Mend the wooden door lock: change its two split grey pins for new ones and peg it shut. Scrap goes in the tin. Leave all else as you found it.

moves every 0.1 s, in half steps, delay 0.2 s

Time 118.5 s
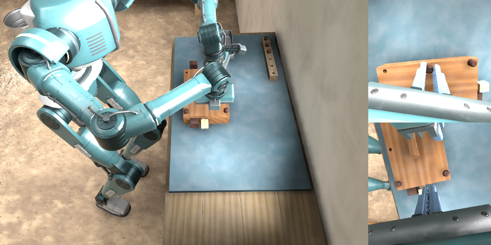C551 R511714437500594534600500498003e446669383 L524724468525596491467500405018e507677548

hold
L500500500500500500503
L501488501
L503474503501500501500
L516468518501496501500
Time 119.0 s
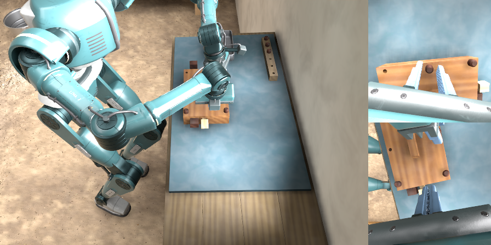C551 R511714437500594534600500498003e446669383 L524724468525596491467500405030e507677548

R501500501 L533474537500494500500
R507500517 L556482563500490500500
R514500541 L573490582500486500500
R526502568 L582498593500484500500
R535504591 L585504596500484500500e486490563
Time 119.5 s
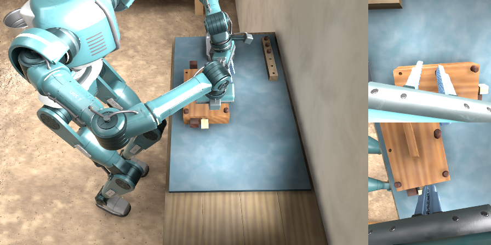C551 R513714441500594534600500498003e448669385 L535717481525597494475500403030e506674558

R540506606 L586508597500486500500
R539510604 L585510596500486500500
R530514583 L583516594500484500500
R519518555 L582520593500484500500
R511512528501500499500 L574524584500486500500
